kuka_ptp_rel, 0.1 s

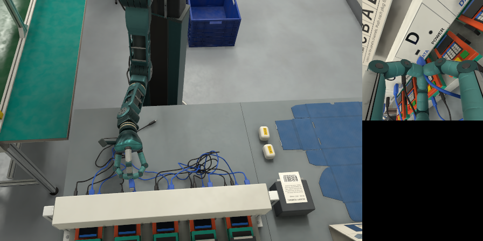R joints -15 4 102 125 -15 58, 600 196 176, 85 45 -27, -23 -14 -96, 1, tips 0 -7 135, 8 5 136, -9 5 137. Torso joints 615. Base. Camera 868 428 1086, -50 -15 -85, -35 94 4

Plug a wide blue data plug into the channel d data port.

PTP_REL {A1 -0.67, A2 0.40, A3 -0.78, A4 5.45, A5 0.52, A6 -5.92}
GRIP(0.0)
